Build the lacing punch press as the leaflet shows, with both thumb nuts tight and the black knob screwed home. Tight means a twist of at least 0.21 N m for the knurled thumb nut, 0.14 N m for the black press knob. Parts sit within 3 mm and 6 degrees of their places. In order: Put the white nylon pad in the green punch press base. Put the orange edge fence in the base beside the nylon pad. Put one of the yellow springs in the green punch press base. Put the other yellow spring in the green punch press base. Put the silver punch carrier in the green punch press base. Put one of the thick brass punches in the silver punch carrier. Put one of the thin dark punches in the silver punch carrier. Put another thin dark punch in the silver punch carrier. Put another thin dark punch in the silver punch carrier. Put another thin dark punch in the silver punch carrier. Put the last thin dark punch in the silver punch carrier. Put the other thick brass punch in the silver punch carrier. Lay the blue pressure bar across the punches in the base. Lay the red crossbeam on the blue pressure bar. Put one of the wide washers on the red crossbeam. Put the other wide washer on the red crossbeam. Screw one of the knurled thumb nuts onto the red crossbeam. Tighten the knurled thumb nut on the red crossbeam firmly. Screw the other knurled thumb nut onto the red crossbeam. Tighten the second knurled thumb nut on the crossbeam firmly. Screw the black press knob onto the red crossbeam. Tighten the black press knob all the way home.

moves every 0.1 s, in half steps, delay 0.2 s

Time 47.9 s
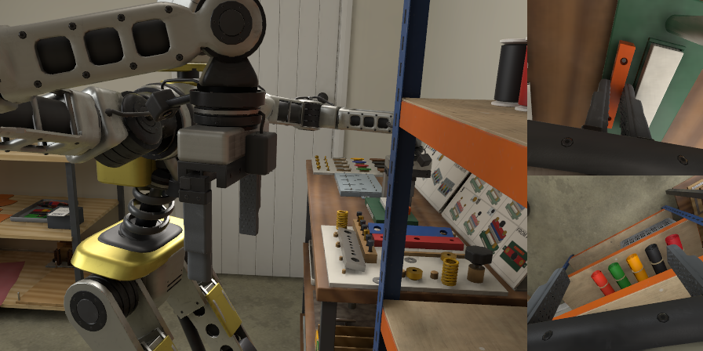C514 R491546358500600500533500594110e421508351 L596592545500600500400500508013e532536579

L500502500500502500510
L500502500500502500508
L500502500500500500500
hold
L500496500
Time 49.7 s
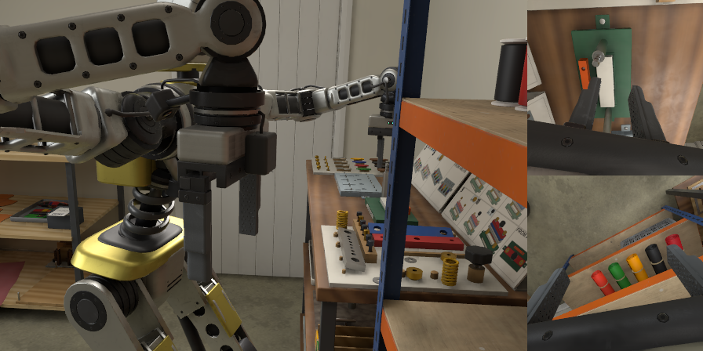C514 R491546358500600500533500594110e421508351 L578565532501600501407500536032e530530582

L418540438498520501503e505504494
L422538440498520501500e512510489
L428538446500516503500
L449534462498512501500
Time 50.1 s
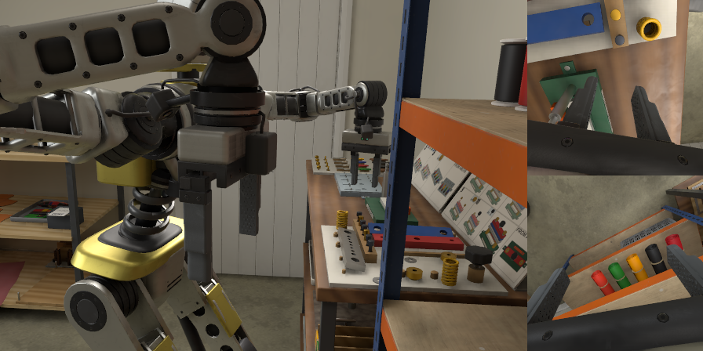C514 R491547358500600500533500594110e421508350 L560573519501600500413501549039e529531582

L472530481498508501500
L490518492
hold
hold
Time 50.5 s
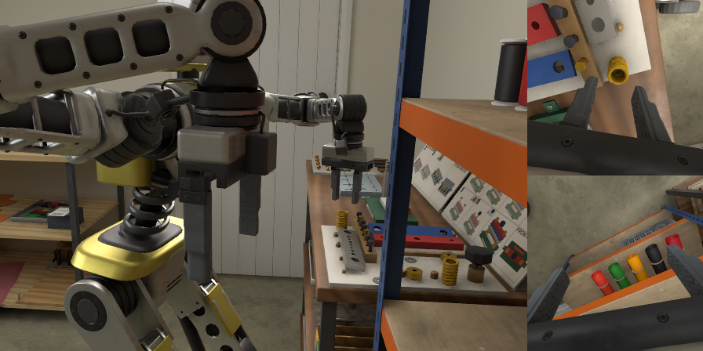C514 R491547358500600500533500594110e421508351 L549580510501600500418500557039e532534580

hold
L499510498
L496522498
L496532498
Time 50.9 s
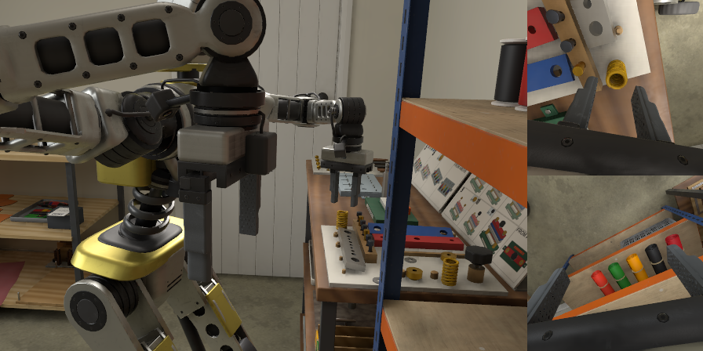C514 R491546358500600500533500594110e421508351 L549581510500600500418500557039e532534580

L497534500
L500526500
L500518500
hold
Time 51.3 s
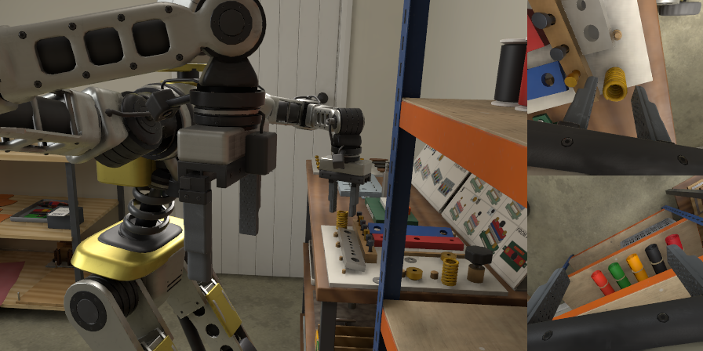C514 R491546358500600500533500594110e421508351 L548588510500600500418500557039e531536580

hold
hold
L500500500500500500461
hold
hold
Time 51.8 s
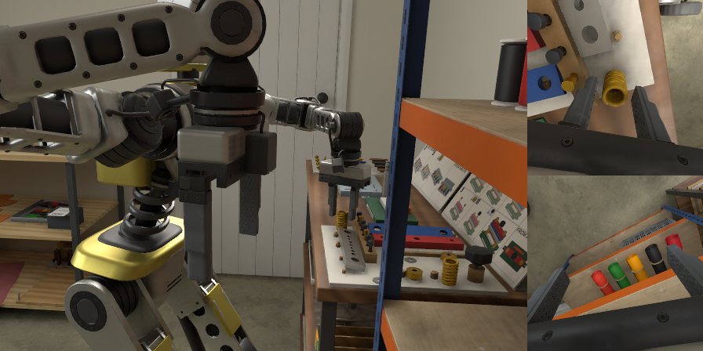C514 R491546358500600500533500594110e421508351 L548589510500600500418500557039e531537580

hold
L500492500
L501474502
L512460514
L529454538
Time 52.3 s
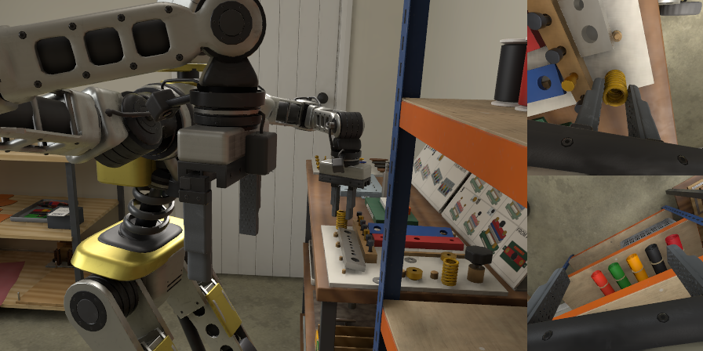C514 R491546358500600500533500594110e421508351 L548589510500600500418500557025e531536580

L545454561
L553454575
L555456579
L558456579
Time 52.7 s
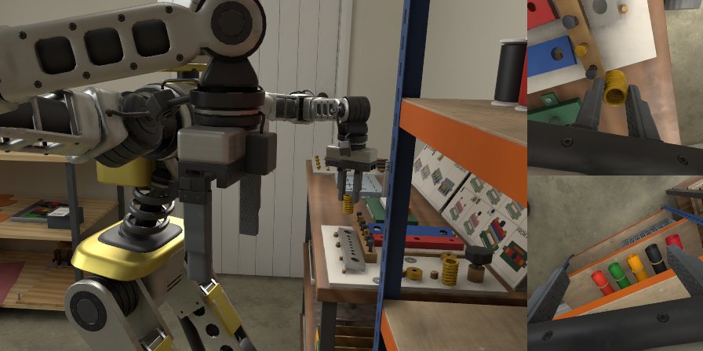C514 R491547358500600500533500594110e421508351 L552581515500600500418500557025e527531584

L558456579
L558456579
L558456579
L558456579
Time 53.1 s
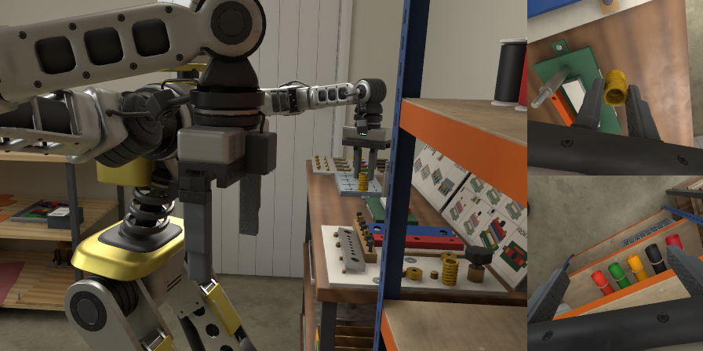C514 R491546358500600500533500594110e421508351 L566570534500600499418500557025e520527589

L557456578
L557456578
L557460578
L554470574
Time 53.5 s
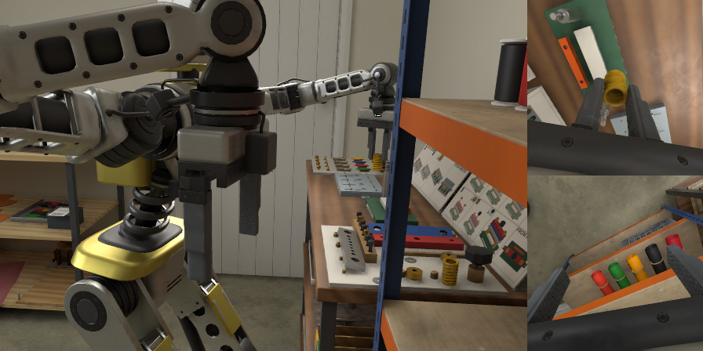C514 R491546358500600500533500594110e421508351 L578560551500600499418500557025e520526588

L542490556
L522516528
L509524509
L501516502
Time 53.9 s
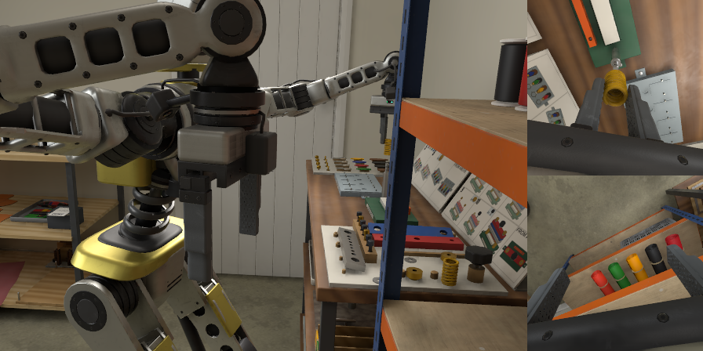C514 R491546358500600500533500594110e421508351 L589554566500600499418500557025e525527585

hold
hold
hold
L492502489
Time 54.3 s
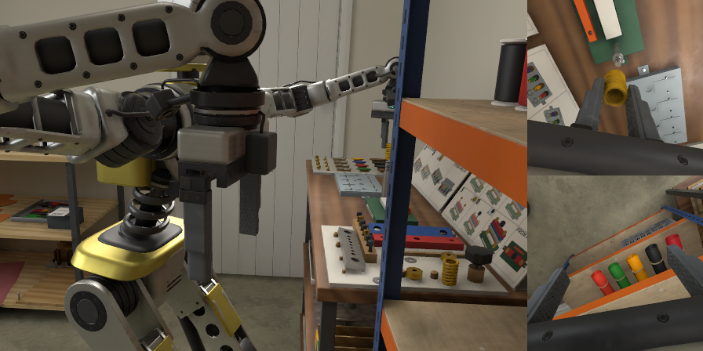C514 R491546358500600500533500594110e421508351 L590558567500600500418500557025e525527586

L486506480
L487522482
L493536490
L498538497
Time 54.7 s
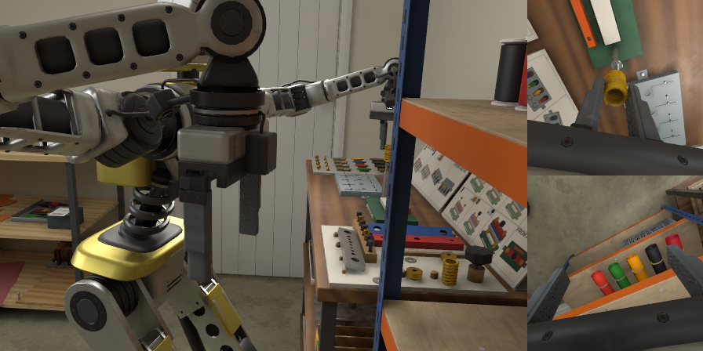C514 R491546358500600500533500594110e421508351 L588559565500600500418500557025e524527586

L499530498500500500500
L499522498
L500516500
L501508502
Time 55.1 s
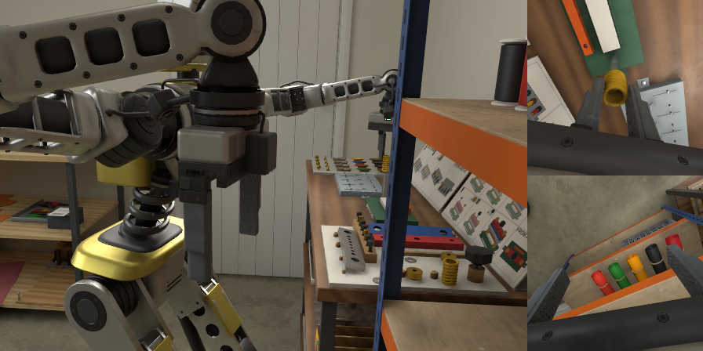C514 R491546358500600500533500594110e421508351 L588566564500600500418500557025e521527588

hold
L500500500
hold
L500502500
L500516500
L500532500
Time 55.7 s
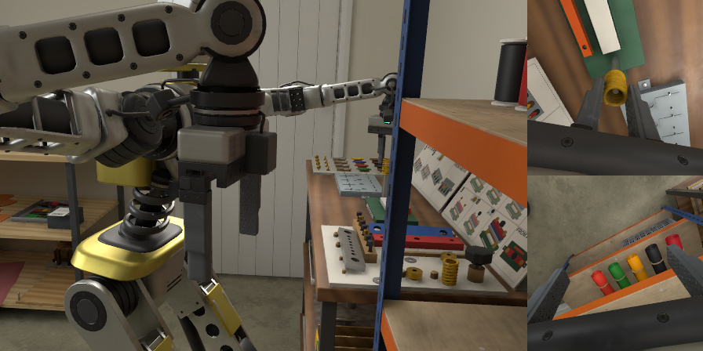C514 R491546358500600500533500594110e421508351 L588568564500600500418500557025e521527588

L500548500
L500558500
L500560500
L500554500
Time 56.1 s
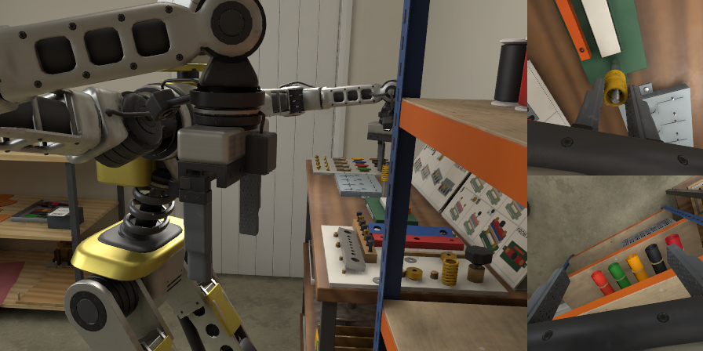C514 R491546358500600500533500594110e421508351 L588574564500600500418500557024e520528588

L500540500
L500526500
L502512499
hold
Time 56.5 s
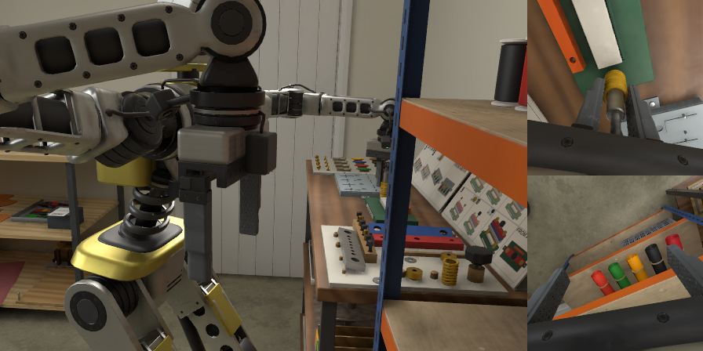C514 R491546358500600500533500594110e421508351 L588586564500600500418500557024e520529588

hold
L500502500500500500513
hold
hold
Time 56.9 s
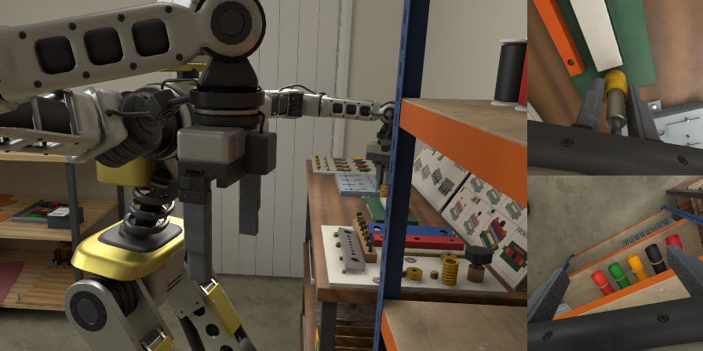C514 R491546358500600500533500594110e421508351 L588587564500600500418500557024e520529588

hold
L500496500
L500482500
L500462500500498500500
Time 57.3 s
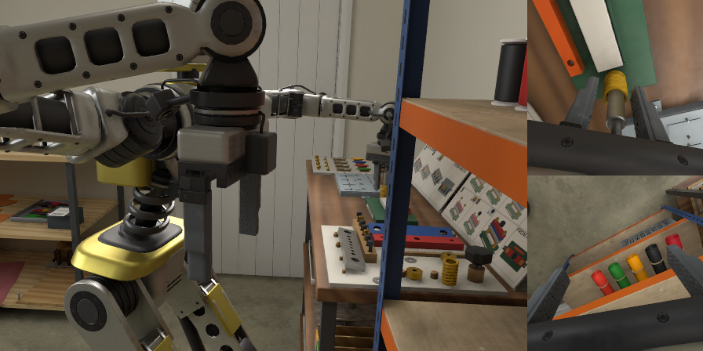C514 R491546358500600500533500594110e421508351 L588587564500600500418500557037e520529588

L500436500500484500500
L499414498498468501500
L500402493498454501500
L501400484498448501500e524494488
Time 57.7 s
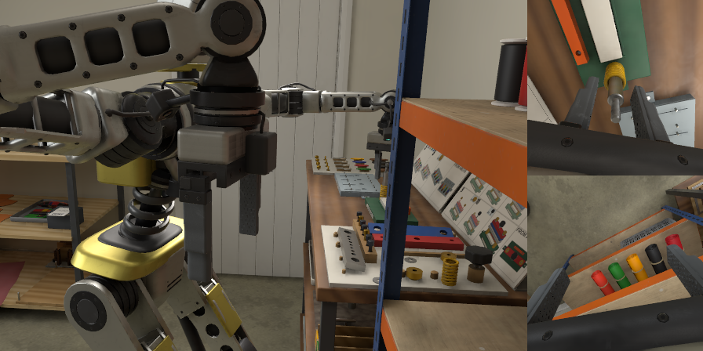C514 R491546358500600500533500594110e421508351 L588577564500600500413500550037e520528588

L500416466498440504500e533492484
L500436444498432504500
L499466422498430504500
L499492408498430504500
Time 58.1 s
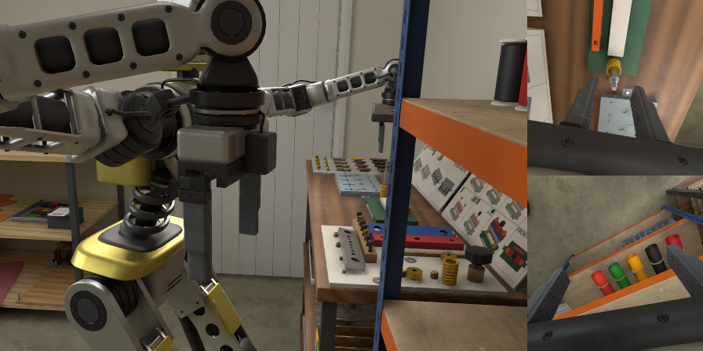C514 R491546358500600500533500594110e421508350 L588559560499600498402500517037e524527586

L501512400499430506500
L501520397499432506500
L501526397499432506500e541506461
L501526397498432504500e540504460
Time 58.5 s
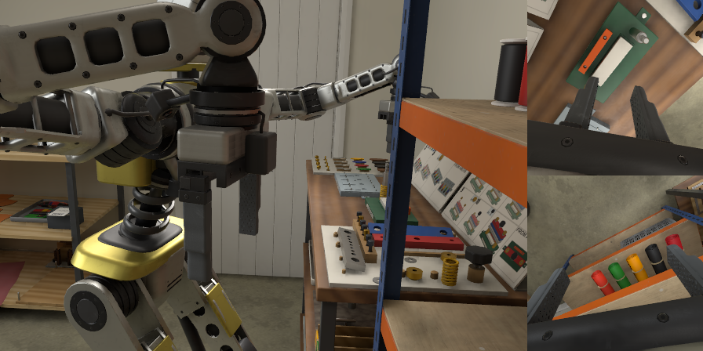C514 R491546358500600500533500594110e421508350 L588556539497600496408496461037e533528580

L500524395498434504500e539500458
L500524395499434506500e540500452
L501524397499434506500e543502443
L501526397500432507500
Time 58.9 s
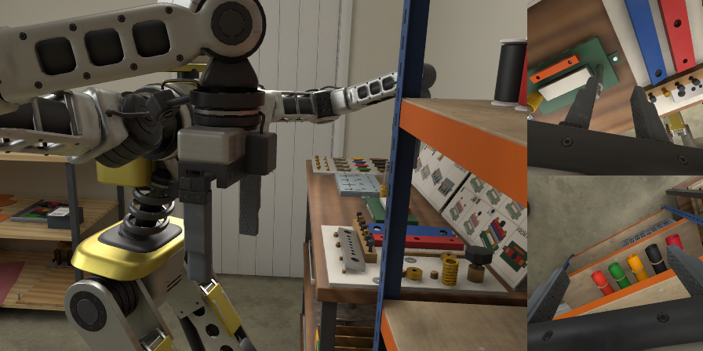C514 R491546358500600500533500594110e421508350 L587561516496600494438493422037e542530571

L501524397500432507500
L501524397500434507500
L501524397500434507500
L501524397500434507503
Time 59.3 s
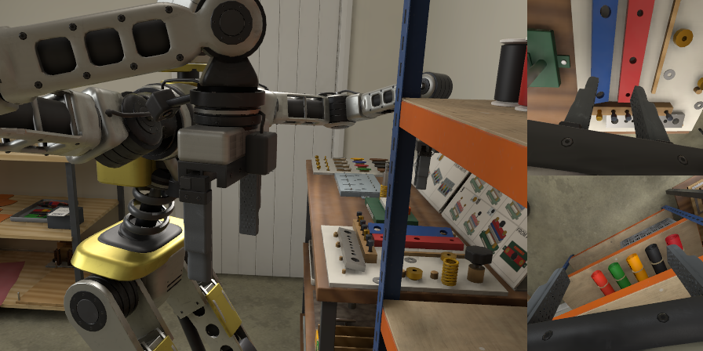C514 R491546358500600500533500594110e421508350 L588567494494600492483491402037e551531557

L500524395500434507500
L500524395502434506500
L501526397503434508500
L502524398501434509500
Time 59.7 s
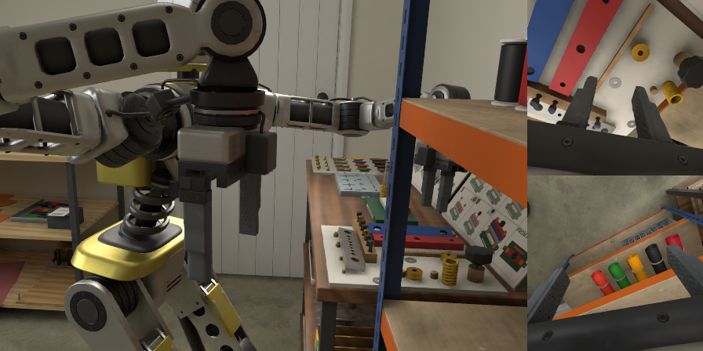C514 R491546358500600500533500594110e421508350 L588572471493599490532493405040e557534540

L500522402501436509500
L500522412503442508500
L501524438501460504500
L500524468500476503500
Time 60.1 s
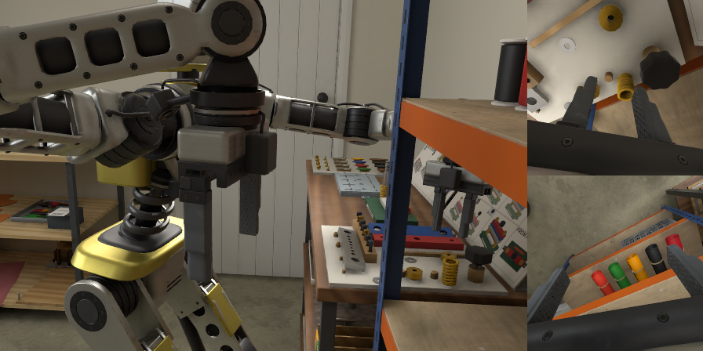C514 R491546358500600500533500594110e421508350 L588577450491599488572498431040e559536521

L500516490
L500506497
hold
hold
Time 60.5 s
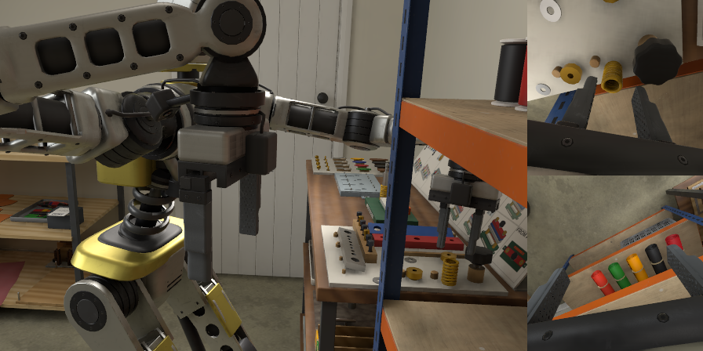C514 R491546358500600500533500594110e421508350 L588581443491599487582500443040e558537513

L496510501
L493522500
L494530499
L496532498
L498528497
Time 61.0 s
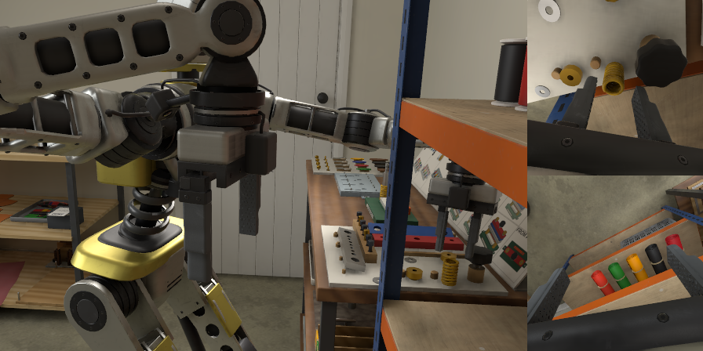C514 R491546358500600500533500594110e421508350 L587583443491599487582500443040e558538513

L499518498
L500508500
hold
hold
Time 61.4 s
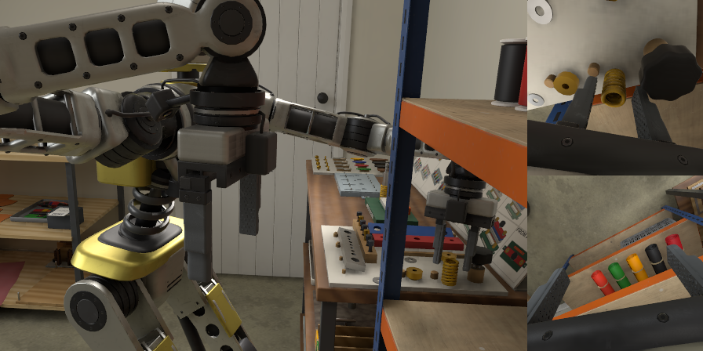C514 R491546358500600500533500594110e421508350 L586589443491599487582500442040e557541513

hold
L500500500500498500460
hold
L500500500500500500500
hold
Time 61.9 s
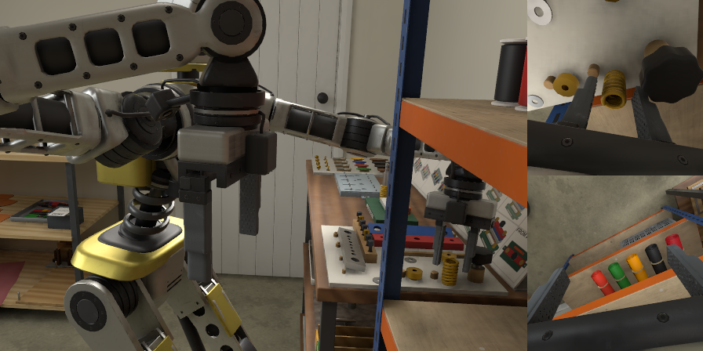C514 R491546358500600500533500594110e421508350 L586589443491599487582500443032e557541513

L500498500
L500494500
L501488502
L501482502
L501476502
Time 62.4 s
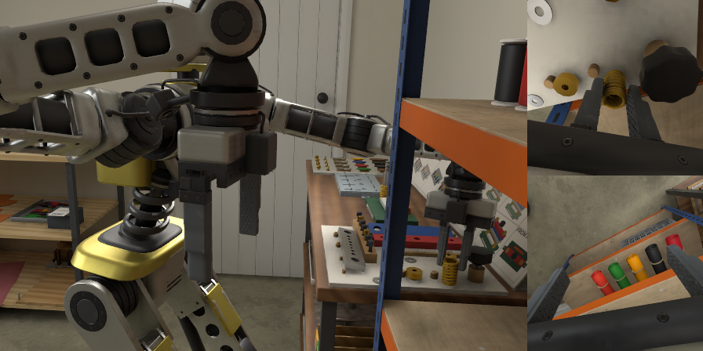C514 R491546358500600500533500594110e421508350 L586589443491599487582500443026e557541513

L501468502
L500462517
L497462544
L496464571
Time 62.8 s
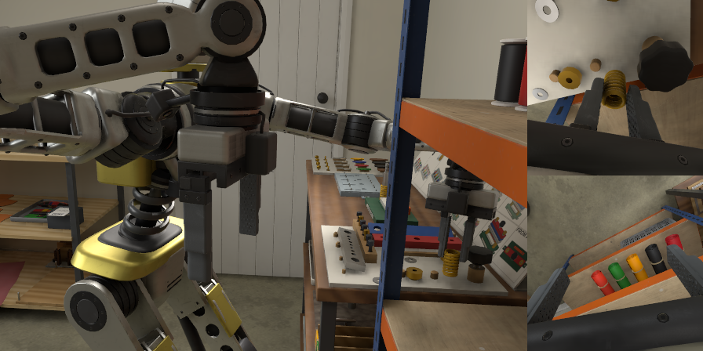C514 R491546358500600500533500594110e421508350 L587584443491599487582500443026e558539514

L496466588
L496470596
L496470596
L494470597
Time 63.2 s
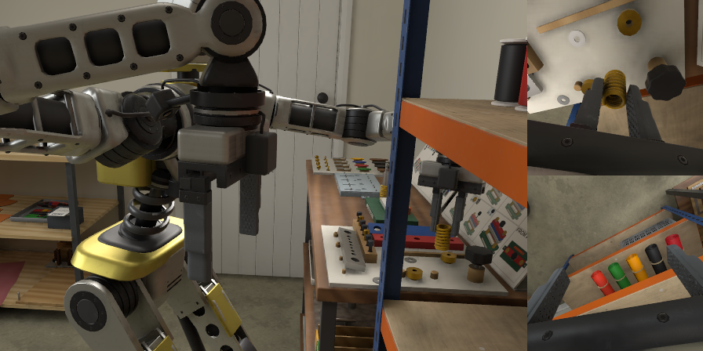C514 R491546358500600500533500594110e421508350 L586576457492599487582499443026e559537527

L496470598
L496472598
L496470596
L496470596
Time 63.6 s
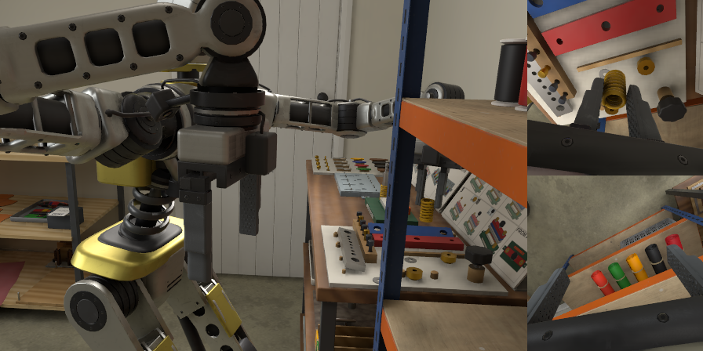C514 R491546358500600500533500594110e421508350 L585570478492599487582499443026e555535545

L496470596
L496470598
L497470597
L497470593
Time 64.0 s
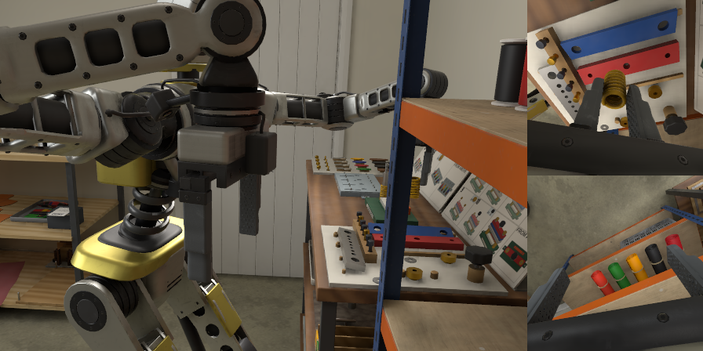C514 R491546358500600500533500594110e421508350 L584563498491599487582500443026e549532561

L496472588
L495484569
L498502543
L499510520
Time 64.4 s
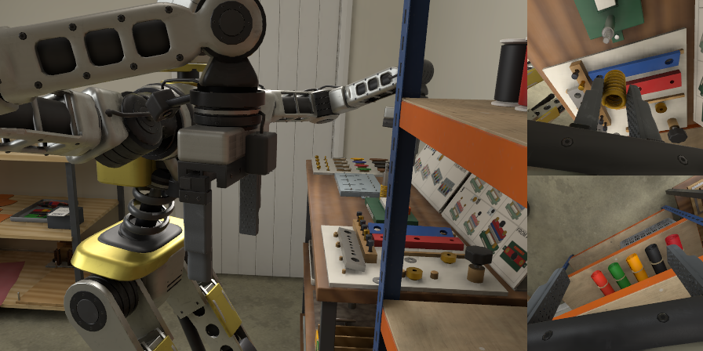C514 R491546358500600500533500594110e421508350 L583557519491599487582500443026e540529573

hold
L500502500
hold
hold
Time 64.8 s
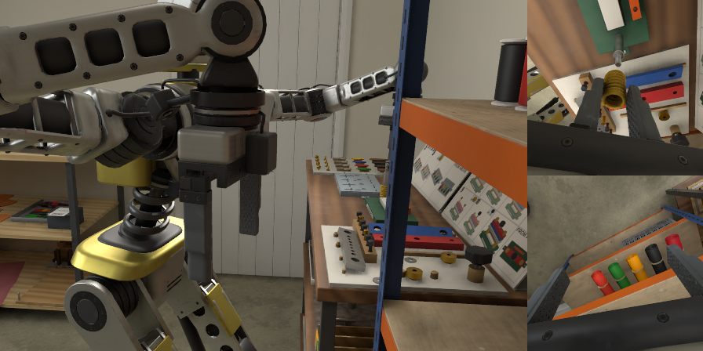C514 R491546358500600500533500594110e421508350 L583558525491599487582500443026e537529576

hold
L507502510
L514508520
L513524518
L506536508
L502536503
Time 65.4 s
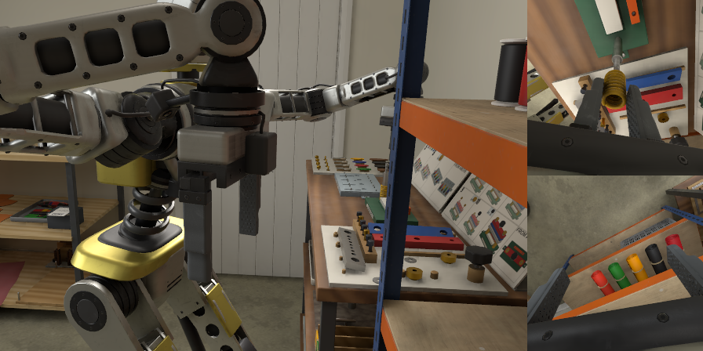C514 R491546358500600500533500594110e421508350 L585559527491599487582500443026e537529576

L501530502
L500522500
L500516500
hold
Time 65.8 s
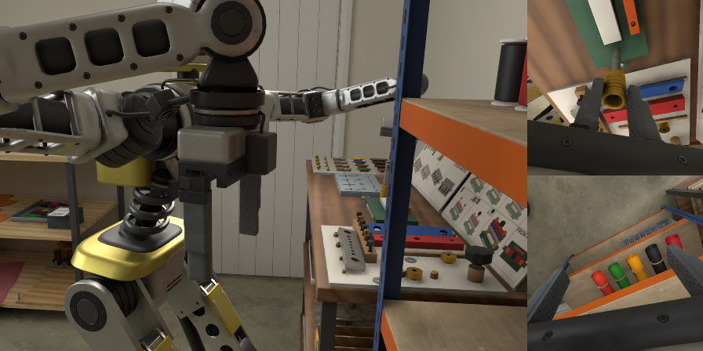C514 R491546358500600500533500594110e421508350 L586566528491599487582500443026e535531577

hold
hold
L500514500
L500532500
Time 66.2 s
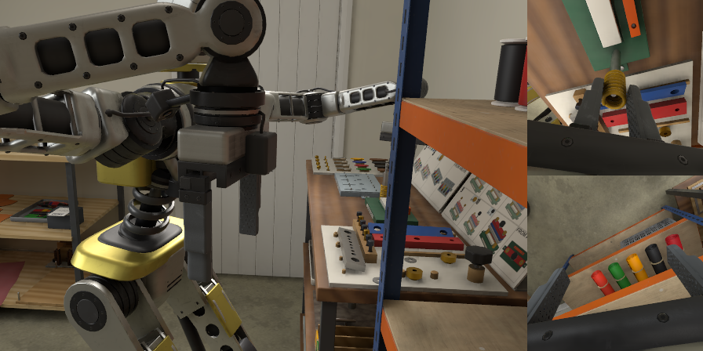C514 R491546358500600500533500594110e421508350 L586568528491599487582500443026e535531578

L500550500
L500558500
L500560500
L500556500
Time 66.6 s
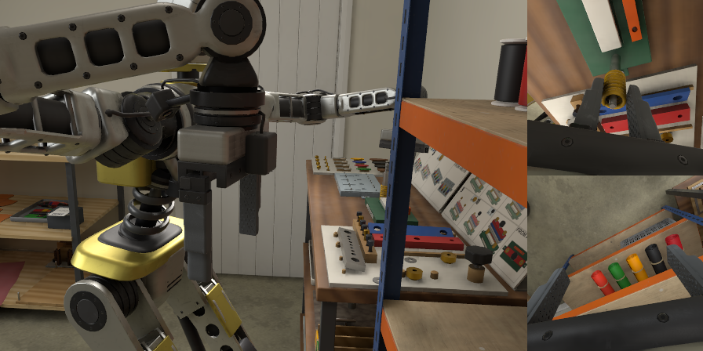C514 R491546358500600500533500594110e421508350 L586574528491599487582500443026e534532578

L500542500
L500526500
hold
L500502500
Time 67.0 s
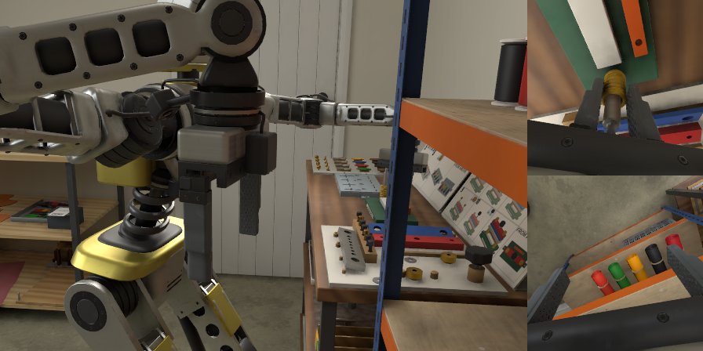C514 R491546358500600500533500594110e421508350 L585586528491599487582500443026e533535579

hold
hold
L500502500500500500512
hold
hold
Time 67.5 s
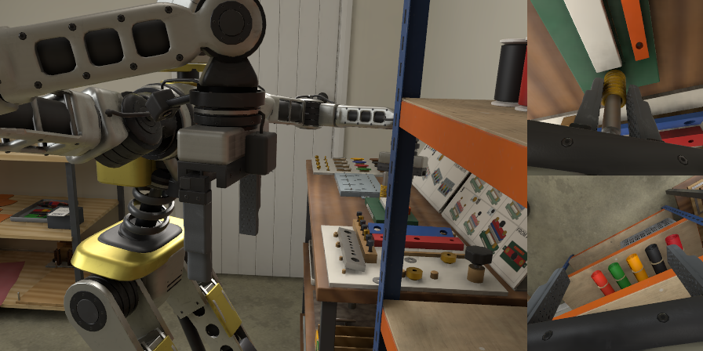C514 R491546358500600500533500594110e421508350 L585587528491599487582500443026e533535579

hold
L500496500
L501492502
L501486502
L501484502
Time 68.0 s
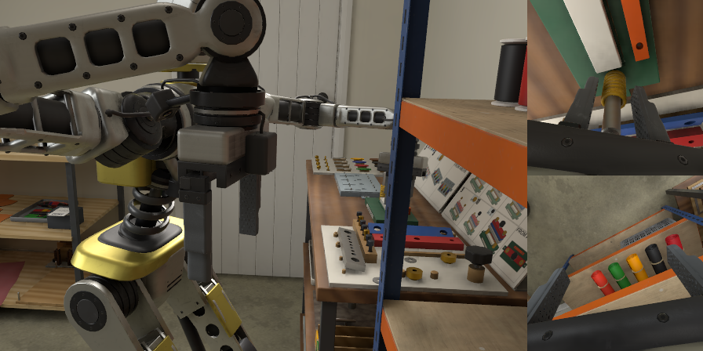C514 R491546358500600500533500594110e421508350 L585587528491599487582500443038e533535579

L501476502
L501466502
L492456489501496502500
L479452463503488505500
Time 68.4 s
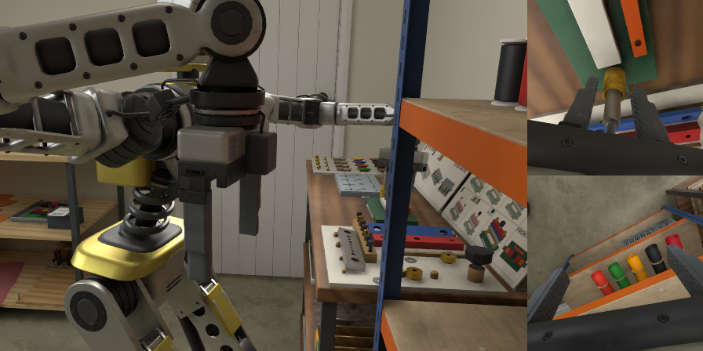C514 R491546358500600500533500594110e421508350 L586583528491599487582500443038e533535579

L466464438503484508503
L457488418503482508500e528500473
L452506407503480508500
L450512403503480508500
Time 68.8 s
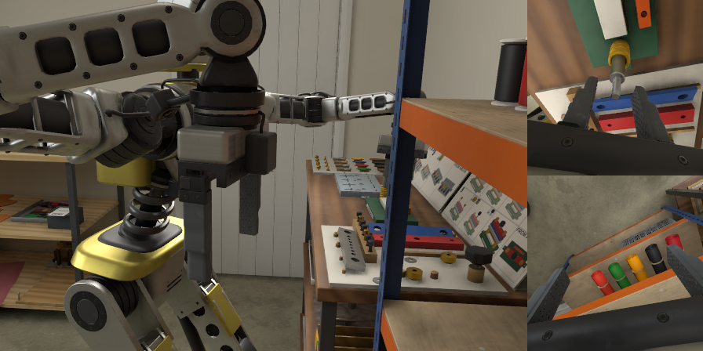C514 R491546358500600500533500594110e421508350 L582574521489599488586503449041e536534576

L448512405506480508500
L449512406506480508500
L451510405503480508504
L450512403503482508500
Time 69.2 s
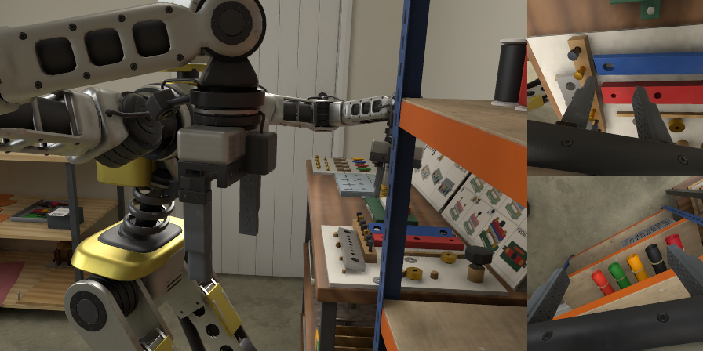C514 R491546358500600500533500594110e421508350 L571576501485598490592510462041e543536568

L448512405505482507504
L448510405505480507500
L458508422505484507500
L474506452502490506500
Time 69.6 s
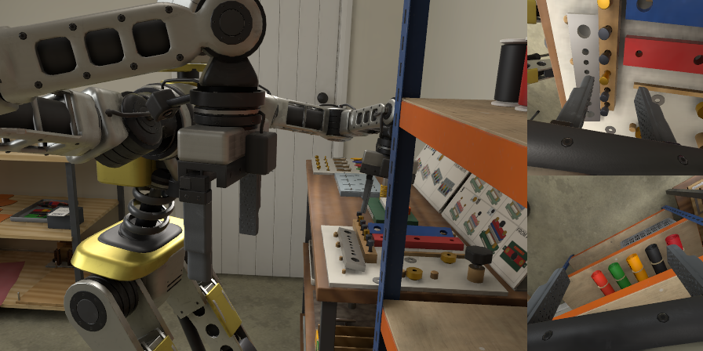C514 R491546358500600500533500594110e421508350 L560579480482598491596516476047e551540553

L487504475500494503500
L490502482501496502500
L487502478e509482484
L483500473e516426489
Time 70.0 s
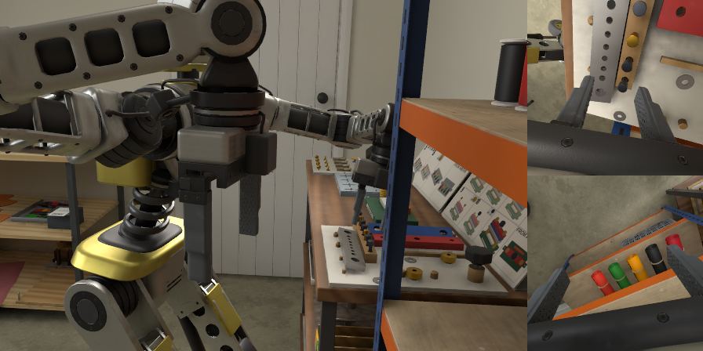C514 R491547358500600500533500594110e421508350 L554580469479597491597519484047e555542543

L488502479498496501500e517378496
Re498498501 L493502483500494503500e508376490
L495502486501494502500e501398480
L494510485501494502500e499430474
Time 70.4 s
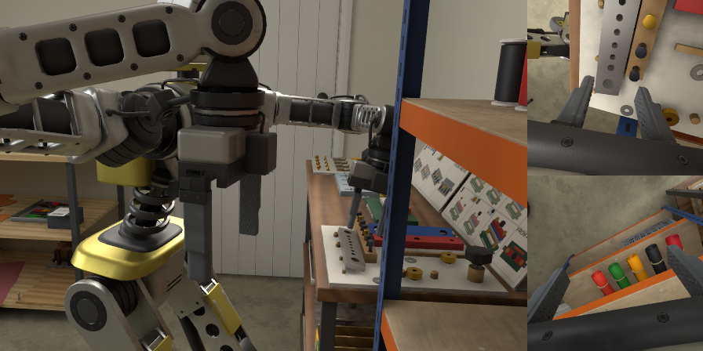C514 R491547358500600500533500594110e421509350 L550581464479597492597520486047e557528540

L494518485501494502500e498450472
L495514489e499474481
Le500492493
hold
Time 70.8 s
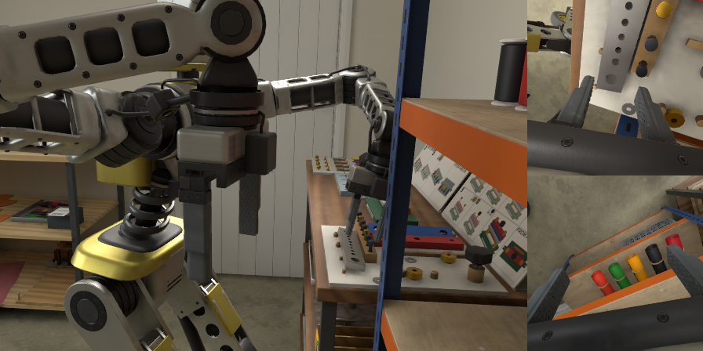C514 R491546358500600500533500594110e421508350 L549583460478597492597522491047e557512535

hold
L496514498e500500497
L492528499e500496490
L489540498e501492480
